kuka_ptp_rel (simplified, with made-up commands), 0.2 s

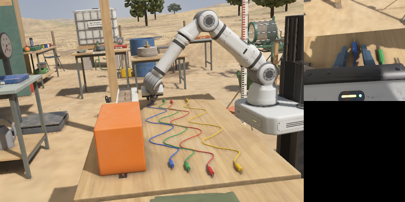R joints 4 42 97 -61 67 -46, 596 -216 26, -13 -80 -59, -99 15 1, 33. Torso joints 370. Camera 898 1251 431, -19 -94 -27, -97 22 -8

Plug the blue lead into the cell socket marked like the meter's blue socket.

PTP_REL {A1 0.38, A2 0.74, A3 0.00, A4 -0.51, A5 -0.57, A6 0.56}
